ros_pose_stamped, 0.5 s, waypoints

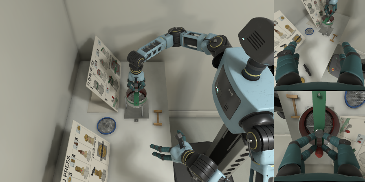R 468 -274 186, 0 0 -100, 99 -11 0, 13, tips 18 -14 130, 19 15 130, -19 13 130, -19 -14 130. L 385 150 331, 33 -72 -61, -92 -39 -3, 112, tips 19 66 131, 19 -66 131, -19 -66 131, -19 66 131. Base. Camera 551 532 1203, -6 -61 -79, -99 11 -1
right_pose: {position: {x: 0.4678, y: -0.2743, z: 0.1857}, orientation: {x: -0.747, y: -0.665, z: 0.001, w: 0.002}}
right_gripper: {position: 0.0127}
right_thumb: {thumb_x: 0.0184, thumb_y: -0.0144, thumb_z: 0.1301}
right_index: {index_x: 0.0186, index_y: 0.0145, index_z: 0.1304}
right_middle: {middle_x: -0.0186, middle_y: 0.0131, middle_z: 0.1300}
right_ring: {ring_x: -0.0186, ring_y: -0.0139, ring_z: 0.1297}
left_pose: {position: {x: 0.3852, y: 0.1498, z: 0.3309}, orientation: {x: 0.746, y: -0.499, z: 0.376, w: 0.231}}
left_gripper: {position: 0.1117}
left_thumb: {thumb_x: 0.0186, thumb_y: 0.0661, thumb_z: 0.1310}
left_index: {index_x: 0.0186, index_y: -0.0662, index_z: 0.1310}
left_middle: {middle_x: -0.0186, middle_y: -0.0662, middle_z: 0.1310}
left_ring: {ring_x: -0.0186, ring_y: 0.0661, ring_z: 0.1310}
base: {forward: 0.0000, left: 0.0000, turn_left: 0.000}

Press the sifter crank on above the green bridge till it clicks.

right_pose: {position: {x: 0.4673, y: -0.2745, z: 0.1744}, orientation: {x: -0.750, y: -0.662, z: 0.002, w: 0.002}}
right_gripper: {position: 0.0000}
right_thumb: {thumb_x: 0.0184, thumb_y: 0.0218, thumb_z: 0.1040}
right_index: {index_x: 0.0186, index_y: -0.0346, index_z: 0.0842}
right_middle: {middle_x: -0.0186, middle_y: -0.0341, middle_z: 0.0839}
right_ring: {ring_x: -0.0186, ring_y: 0.0335, ring_z: 0.0850}
left_pose: {position: {x: 0.3852, y: 0.1489, z: 0.3310}, orientation: {x: 0.745, y: -0.500, z: 0.376, w: 0.230}}
base: {forward: 0.0002, left: 0.0001, turn_left: 0.000}
